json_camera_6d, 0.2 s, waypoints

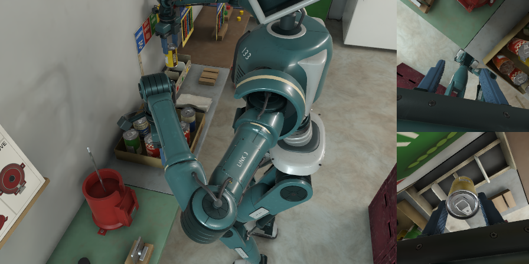R -117 -352 1365, 2 71 71, 57 -59 57, 53. L -90 49 867, 2 70 71, -17 -70 70, 61. Base. Camera 1692, -3 -70 -71
{"right": {"position": [-0.117, -0.352, 1.365], "rotation": [-0.822, -0.391, 0.413, 0.568, -0.592, 0.572], "gripper": 0.053}, "left": {"position": [-0.090, 0.049, 0.867], "rotation": [-0.986, 0.132, -0.104, -0.167, -0.698, 0.696], "gripper": 0.061}, "base": [0.000, 0.000, 0.000]}

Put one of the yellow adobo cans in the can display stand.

{"right": {"position": [-0.100, -0.393, 1.402], "rotation": [-0.786, -0.426, 0.447, 0.618, -0.567, 0.545], "gripper": 0.043}, "left": {"position": [-0.090, 0.049, 0.866], "rotation": [-0.986, 0.132, -0.105, -0.167, -0.698, 0.697], "gripper": 0.061}, "base": [0.000, 0.000, 0.000]}
